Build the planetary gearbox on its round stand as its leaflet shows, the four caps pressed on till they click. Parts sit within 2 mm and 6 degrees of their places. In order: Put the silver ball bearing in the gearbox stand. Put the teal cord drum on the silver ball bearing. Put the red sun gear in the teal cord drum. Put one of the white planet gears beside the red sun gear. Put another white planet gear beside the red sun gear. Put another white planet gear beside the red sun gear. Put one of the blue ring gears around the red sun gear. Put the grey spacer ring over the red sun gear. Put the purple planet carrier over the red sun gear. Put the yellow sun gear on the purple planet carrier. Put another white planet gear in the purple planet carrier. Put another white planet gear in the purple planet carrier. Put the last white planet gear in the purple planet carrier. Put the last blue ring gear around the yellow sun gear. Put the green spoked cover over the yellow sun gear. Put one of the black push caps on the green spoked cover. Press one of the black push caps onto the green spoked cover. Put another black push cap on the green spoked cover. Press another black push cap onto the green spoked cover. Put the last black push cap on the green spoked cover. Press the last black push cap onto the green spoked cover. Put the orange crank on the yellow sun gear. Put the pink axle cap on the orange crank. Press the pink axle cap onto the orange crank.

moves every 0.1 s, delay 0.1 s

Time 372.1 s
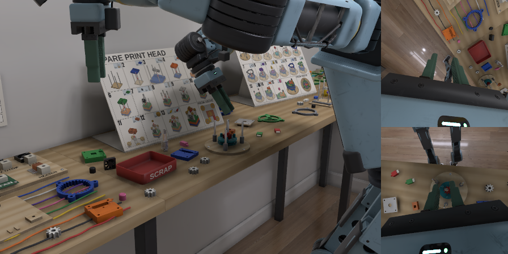C517 R530578538553582477460500408023e559528601 L459534432500600501502499600032e518501388

R508490522499483504500 L516519524500497500500
R510487531499477506500e505476517 L523526534500496500500
R511484536499473507500e507465521 L527530539500495500503
R512482539499471508500e510459523 L528533542500495500500
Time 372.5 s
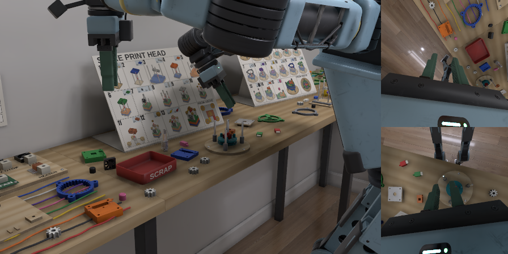C517 R533574546552584487481497402023e560523605 L465541441500600500499500600032e518503388

R513483539498470507500e514465523 L528534542500495500500
R512483539498470507500e517466522 L529533543500496500500
R511482538499471507500e520471522 L529533543500496500500
R511482538499471508500e524479524 L529533542500495499500
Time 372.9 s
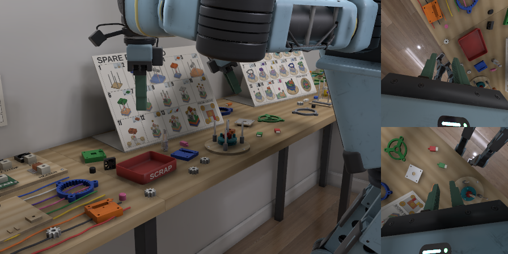C517 R538567562543590506525495403023e566507615 L478555459499600500492500600035e515506392

R511482537498470507500e528480525 L529533542501495499500
R511482537498470507500e531479524 L528533543501495500500
R510482536498470507500e535485525 L528532543500495500500
R511483536496470505500 L529533542500495500500
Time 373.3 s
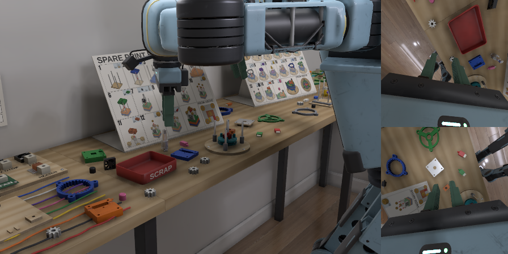C517 R543559579526594519565498424023e578497626 L490569478500600500485500599035e507510403

R511482535494471502500 L529533542500495500500
R512481535493471500500 L528533542501495500500
R512482534493470500500 L527532541501495500500e487518544
R512482533493470500500 L524528536500496500500
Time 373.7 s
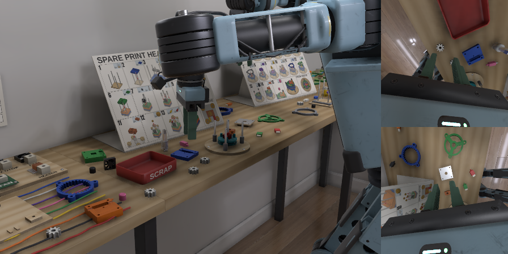C517 R548551594513597520591496459023e596496637 L503584496500600500477500597035e499518420

R512482533493470500500 L519521528500497501500
R512481534493470501500 L510511516
R513481533492470501500e542501507 L503504505
R513481532493470500500
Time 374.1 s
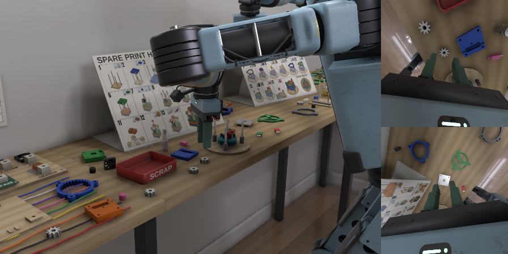C517 R554543609504599512600495503023e615497643 L511593508500600499473500596035e496523434

R512483532493471500500 L500500499
R510486528494475500500
R508488522496480500500
R505493512498489500500
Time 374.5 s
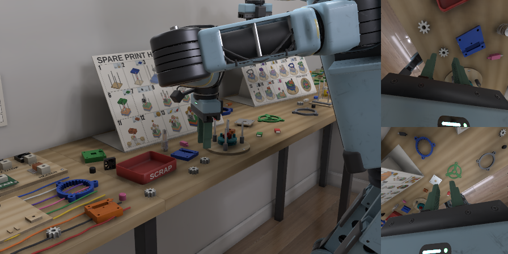C517 R559536622500600502590499543023e629499644 L511593508500600500473500596035e496523434

hold
hold
hold
L500511500
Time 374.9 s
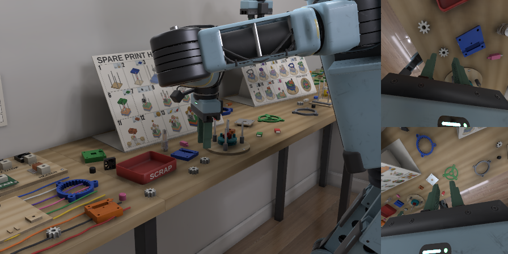C517 R560534625500600500586500552023e632499644 L511593508500600500473500596035e496523434

L501523499
L502527499
L501524499
L500518500
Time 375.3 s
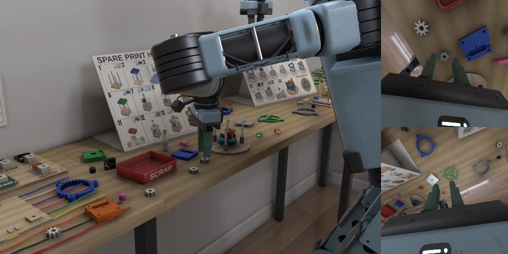C517 R560534625500600500586500551023e631499644 L512601508500600500473500596035e497528434

L500512500
L499506500
L499504499500500500465
hold
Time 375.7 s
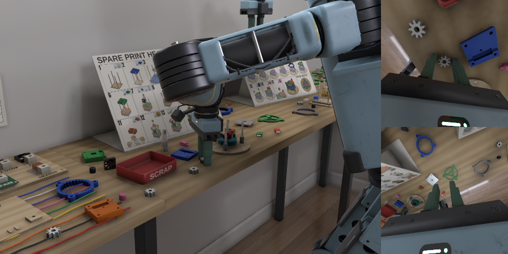C517 R561534625500600500586500551023e632499644 L512606508500600500473500596035e498530435

hold
hold
hold
hold
L500491500
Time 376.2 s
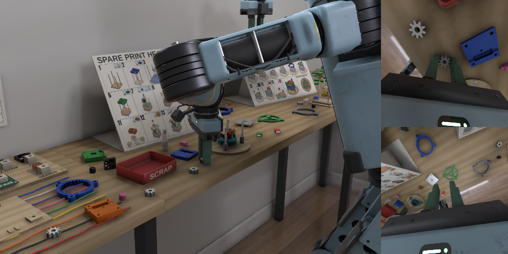C517 R561534625500600500586500551023e631499644 L512606508500600500473500596025e498530435

L500478500500500500500
L500466502500503500500
L502461504500509500500
L504457509500517500500
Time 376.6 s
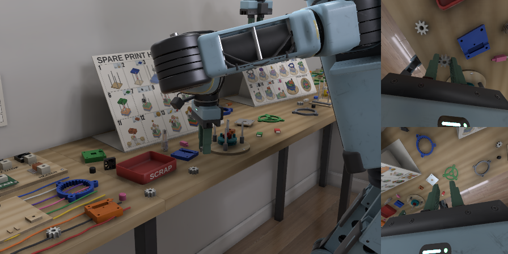C517 R560534625500600500586500551023e631499644 L512595508500600500476500597025e497526434

L506458515499524499500e494474515
L510469524499528499500
L512482533500528500500
L514493536500528500500
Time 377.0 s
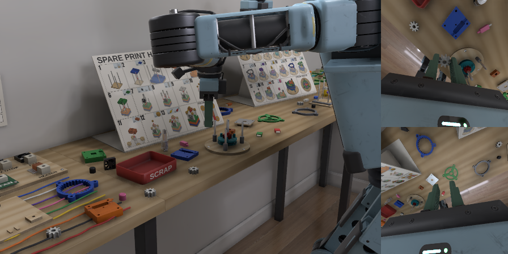C517 R560534625500600500586500551023e631499644 L515580516500600500513500599025e495517440

L514499536500527500500
L514503537500527500500
L515506539500526500500
L513506534500521500500
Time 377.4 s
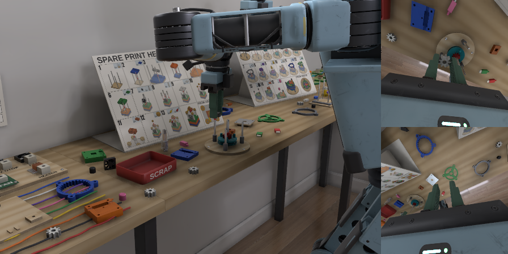C517 R560534625500600500586500551023e631499644 L521580532500600500551500586025e495516458

L510505525500516500500
L505503513500509500500
L502501504
hold
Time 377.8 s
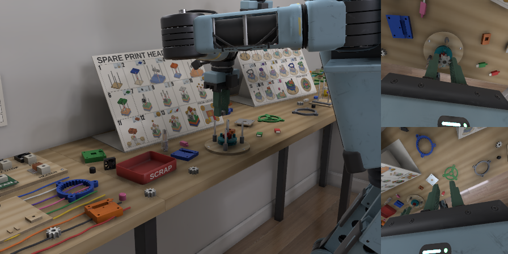C517 R560534625500600500586500551023e631499644 L525582541500600499567500574025e498518470

hold
hold
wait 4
L500513499
L500526499
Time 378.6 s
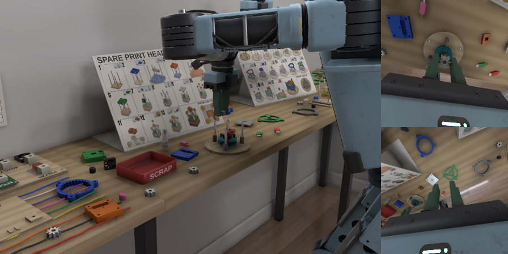C517 R560534625500600500586500551023e631499644 L525582541500600499567500574025e498518470

L501531499
L501527500
L501517500
hold
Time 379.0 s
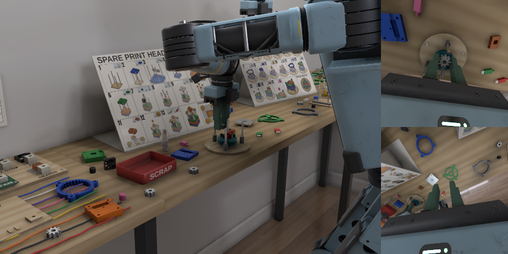C517 R560534625500600500586500551023e631499644 L525593541500600499567500574025e499524470

hold
hold
L500501500
L500504500
L500506500
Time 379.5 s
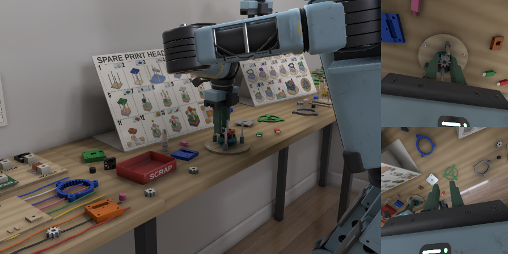C517 R560534625500600500586500551023e631499644 L525595541500600499567500574025e499525470

L500505500
L500505500501501500500
L500506501
L500505500
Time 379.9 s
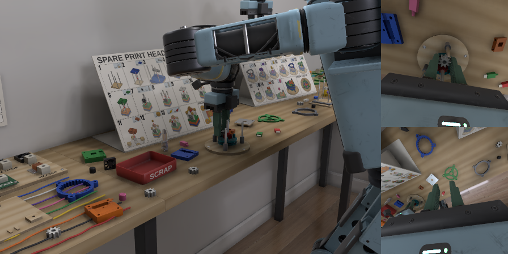C517 R560534625500600500586500551023e631499644 L525597541500600500567500574025e499526470

hold
hold
hold
L500500500500500500510
L500500500500500500508
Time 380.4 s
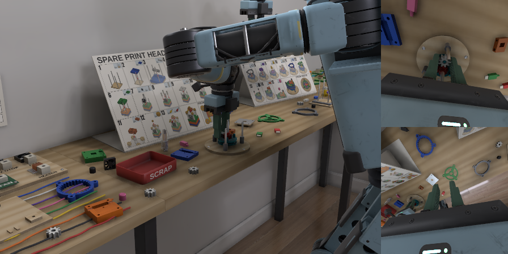C517 R560534625500600500586500551023e631499644 L525598541500600500567500574025e499527470

hold
hold
L500494500
L500484500
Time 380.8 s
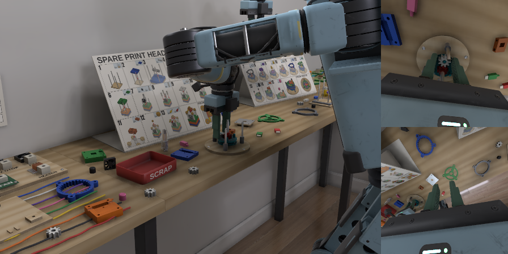C517 R560534625500600500586500551023e631499644 L525598541500600500567500574033e499527470

L500473500
L500465500
L500465500
L500471500
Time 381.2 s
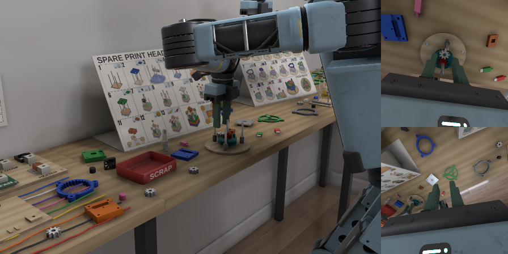C517 R560534625500600500586500551023e631499644 L525588541500600500568500574033e498521469

L500481500
L500492500
L500498500
hold
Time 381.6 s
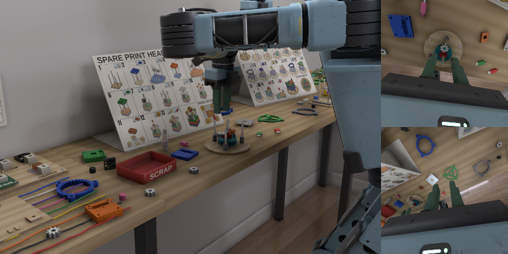C517 R560534625500600500586500551023e631499644 L525579541500600500567500574033e497517469

hold
L494499488500493500500e496496487
L488498473500486500503e493495472
L482497459500479499500e492496456
L479497450500475499500
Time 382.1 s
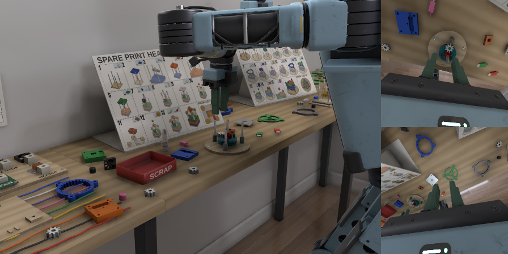C517 R560534625500600500586500551023e631499644 L523579536500600500560500580036e496515463

L478499447500472500500
L479502449500472500500
L480506452500472500500
L481512455499472500500
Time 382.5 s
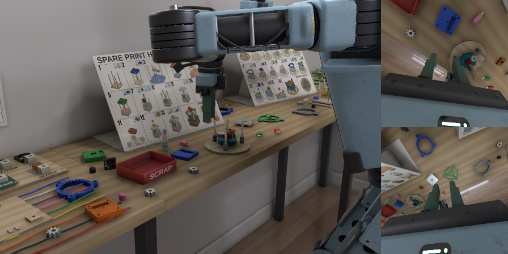C517 R560534625500600500586500551023e632499644 L513578514501600501524499597036e495515439

L482522459499472500500
L484529463500474500500
L488529472500479500500
L492524482500485500500
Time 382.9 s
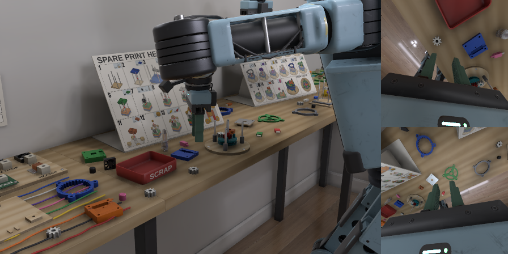C517 R560534625500600500586500551023e632499644 L506587496501600500482500598036e499519420

L496514492499492500500e502502495
hold
L500499501500500501500
hold
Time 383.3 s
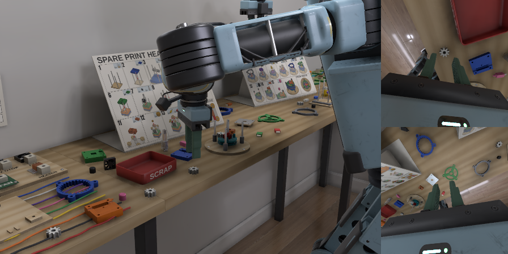C517 R560534625500600500586500551023e631499644 L504593491501600500468500595036e501521416

hold
L500512500
L500523500
L501527500
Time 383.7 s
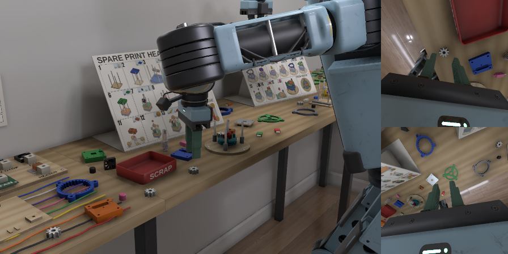C517 R560534625500600500586500551023e631499644 L504595491500600500468500595036e501522416

L500523500
L501518500
L501512500
L500506500
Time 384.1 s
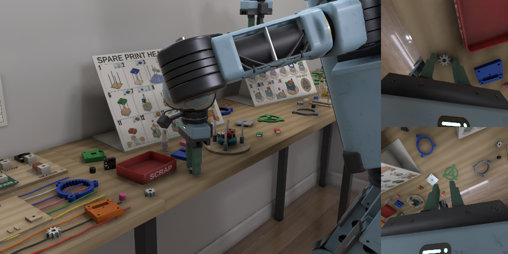C517 R560534625500600500586500551023e631499644 L504605491500600500469500595036e501527417

hold
L500503500500500500464
hold
hold
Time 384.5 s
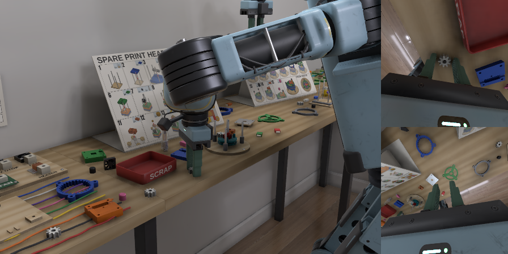C517 R561534625500600500586500551023e631499644 L504606491500600500469500595032e501527418

hold
hold
hold
L500488500
L502474503
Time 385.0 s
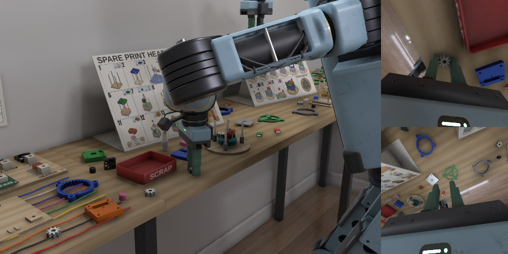C517 R561534625500600500586500551023e631499644 L504605491500600500469500595025e501527418

L509465515
L519466529e489488527
L527471543e486491544
L532475552e487495556
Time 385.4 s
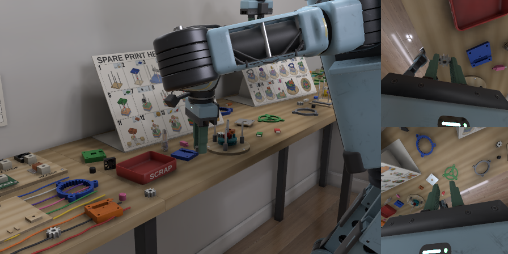C517 R560534625500600500586500551023e631499644 L509591500500600500469500595025e499523422

L535478555500500499500e490497562
L535479554e495496564
L536482553e501497564
L534486552e507498562
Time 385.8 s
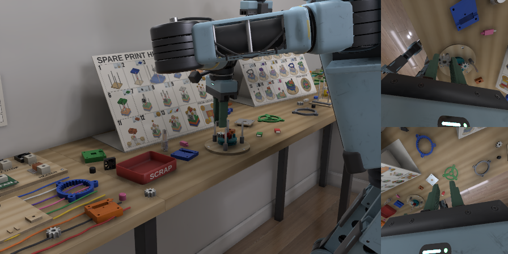C517 R560534625500600500586500551023e631499645 L524582523501600499469501595025e495521448

L526497542e509502548
L518507528e509506531
L509508513e505505515
hold
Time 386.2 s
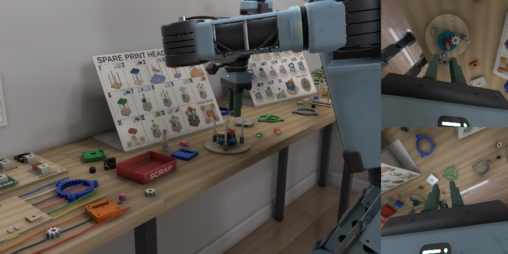C517 R560534625500600500586500551023e631499644 L535581539501600499469501595025e498521470

hold
L499499500
hold
hold
L500513500
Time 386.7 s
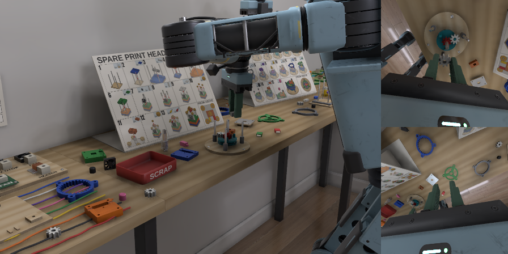C517 R560534625500600500586500551023e631499644 L535582539501600500469500595025e499521471

L500525501
L500530501500501500500
L500528501
L500517500
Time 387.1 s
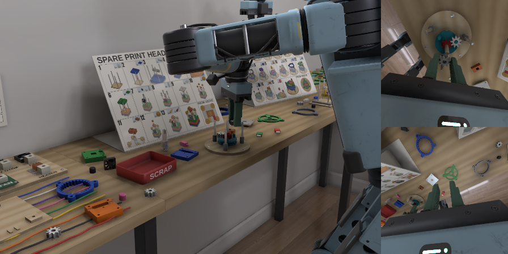C517 R560534625500600500586500551023e631499644 L535590539501600500469501595025e499526471

L500506499
hold
L500500500
hold
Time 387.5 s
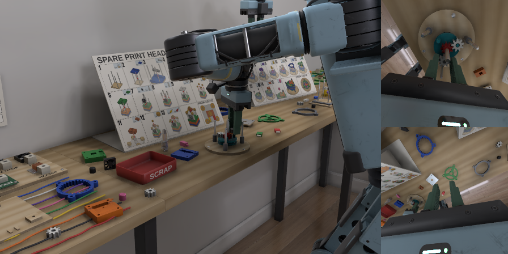C517 R560534625500600500586500551023e631499644 L535595539501600500469500595025e500528471

L500502501
L500505500
L500506500
L500506500
L501506500
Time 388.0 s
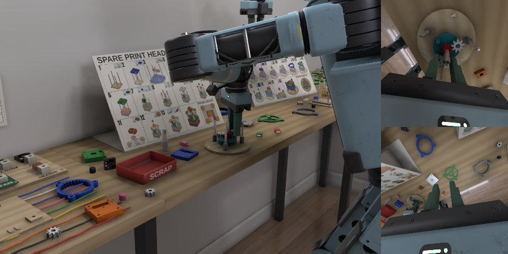C517 R560534625500600500586500551023e631499644 L535596539501600500469500595025e500529471

L501505500
L500503500
hold
hold
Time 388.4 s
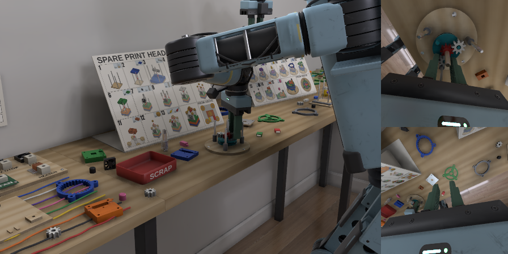C517 R560534625500600500586500551023e631499644 L535598539501600500469500595025e501530471

hold
L500500500500500500510
L500500500500500500508
hold
hold
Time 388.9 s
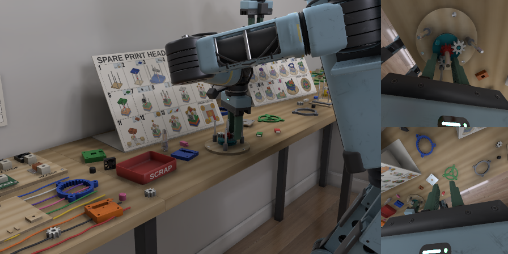C517 R560534625500600500586500551023e631499644 L535598539501600500469500595035e501531471

L500495500
L500485500
L500474500
L500466500
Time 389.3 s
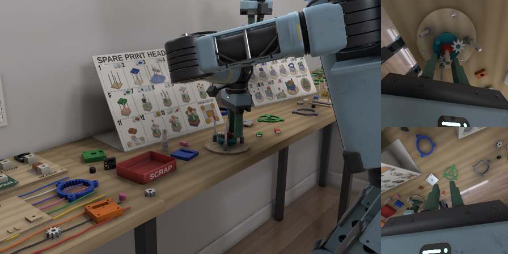C517 R560534625500600500586500551023e631499644 L535595539501600500469500595033e500529471

L500465500
L500470500
L500480500
L500491500
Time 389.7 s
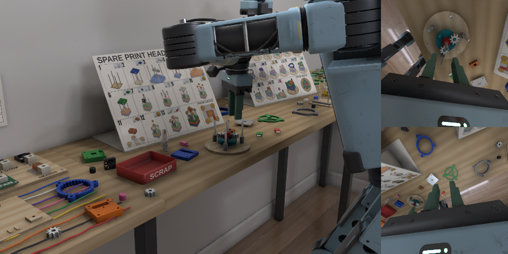C517 R560534625500600500586500551023e631499644 L535581539501600500469500595033e499522471

L500498500
hold
hold
L490499485500501499500
L478499469
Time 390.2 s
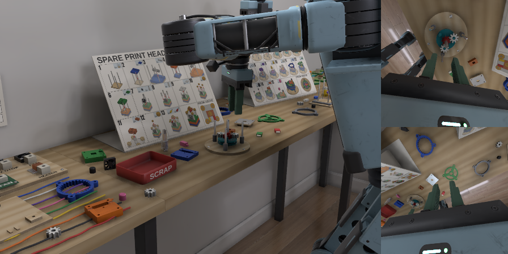C517 R560534625500600500586500551023e631499644 L535579539501600500469500595033e498520471

L468498456
L464498449500501500503
L462498445
L461498445499501501500e503490434
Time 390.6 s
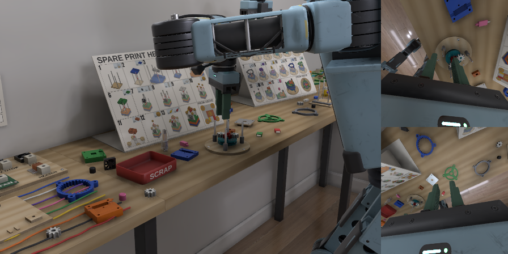C517 R560534625500600500586500551023e631499644 L523578522501600500471500596034e495519450

L461497445499501501500e509489436
L462497445500501500500e514492439
L462498445500501500500e518494442
L462500445e521494449
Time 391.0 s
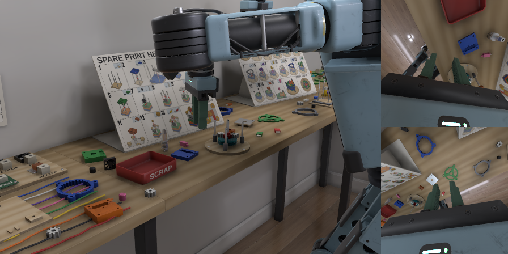C517 R560534625500600500586500551023e632499644 L506577498501600500472500596036e498515422

L461503446500501500500
L462510447500502500500
L465522451
L469531457499501501500
